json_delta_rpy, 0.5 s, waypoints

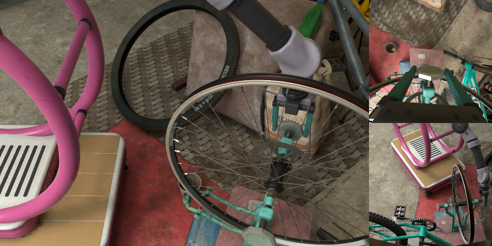R 922 -19 488, 12 2 -99, 92 -37 10, 73. Camera 637 -709 1203, -1 71 -71, 100 1 0

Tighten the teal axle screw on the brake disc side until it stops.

{"arm": {"position": {"x": -0.7, "y": -0.9, "z": -0.7}, "rotation": {"roll": -5.4, "pitch": -14.0, "yaw": 0.7}, "grip": 0.72}}
